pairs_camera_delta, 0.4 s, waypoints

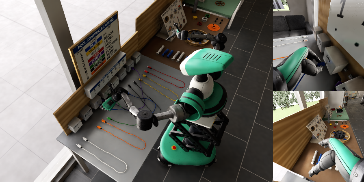R 291 -475 1739, -60 14 79, 52 -68 52, 96, tips 15 -12 123, 21 106 124, 4 106 125, -13 107 122, -28 104 102. L -262 113 1535, -51 24 82, 52 -68 52, 3, tips 15 -33 124, 16 -57 126, 7 -45 63, -10 -43 56, -22 -41 51. Base. Camera 1353, 0 -61 -79

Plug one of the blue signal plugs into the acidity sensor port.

R: position x=+0 y=+0 z=+0 thumb thumb_x=+0 thumb_y=+0 thumb_z=+0 index index_x=+0 index_y=+0 index_z=+0 middle middle_x=+0 middle_y=+0 middle_z=+0 ring ring_x=+0 ring_y=+0 ring_z=+0 little little_x=+0 little_y=+0 little_z=+0 | L: position x=-4 y=-3 z=+3 rotation rx=+0.0 ry=-1.0 rz=-0.8 grip=-3 thumb thumb_x=+6 thumb_y=-34 thumb_z=-17 index index_x=+7 index_y=+34 index_z=-19 middle middle_x=+0 middle_y=+0 middle_z=+1 ring ring_x=+0 ring_y=+0 ring_z=+0 little little_x=+0 little_y=+0 little_z=+1 | base forward=+0 left=+0 turn_left=+0.0
